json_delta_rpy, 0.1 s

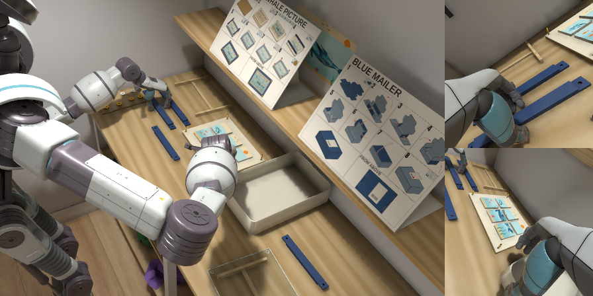R 621 -194 134, -1 0 -100, 81 58 -1, 77, tips 22 9 153, 34 107 155, 9 106 155. L 629 391 21, 2 1 -100, -100 0 -2, 38, tips 21 -28 153, 34 -87 155, 9 -87 155. Base. Camera -12 -1177 1342, 39 62 -68, 87 -50 5

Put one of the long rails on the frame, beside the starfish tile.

{"left": {"grip": 0.28, "thumb": {"thumb_x": -0.2, "thumb_y": -4.0, "thumb_z": 0.0}, "index": {"index_x": 0.0, "index_y": 3.3, "index_z": 0.0}, "middle": {"middle_x": 0.0, "middle_y": 3.9, "middle_z": 0.0}}}
